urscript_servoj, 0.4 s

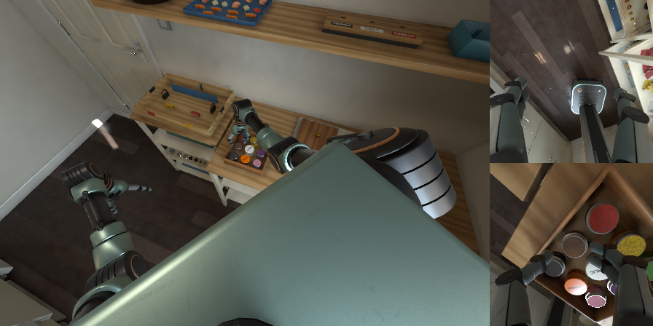R joints 30 12 54 18 -84 94, 569 -320 940, 3 12 -99, -20 -97 -12, 55, tips 0 -37 145, 12 35 146, -12 35 146. L joints 24 0 78 0 -101 90, 544 237 1006, 0 0 -100, 0 -100 0, 126, tips 0 75 145, 12 -74 147, -12 -74 147. Torso joints 941. Base. Camera 108 -38 1684, 39 -28 -88, -58 -82 0
servoj([0.5208, 0.2102, 0.9436, 0.3085, -1.4634, 1.6363]) # right
rq_move(145) # right
set_thumb([0.000, -0.037, 0.145]) # right
set_index([0.012, 0.035, 0.146]) # right
set_middle([-0.012, 0.035, 0.146]) # right
servoj([0.4131, -0.0004, 1.3573, -0.0015, -1.7697, 1.5705]) # left
rq_move(0) # left
set_thumb([0.000, 0.075, 0.145]) # left
set_index([0.012, -0.074, 0.147]) # left
set_middle([-0.012, -0.074, 0.147]) # left
set_torso([0.941])
set_base([0.000, 0.000, 0.0000])

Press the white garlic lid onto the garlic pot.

servoj([0.5553, 0.1955, 0.7852, 0.2968, -1.3383, 1.6020]) # right
rq_move(143) # right
set_thumb([0.000, -0.036, 0.146]) # right
servoj([0.4126, -0.0004, 1.3585, -0.0015, -1.7702, 1.5706]) # left
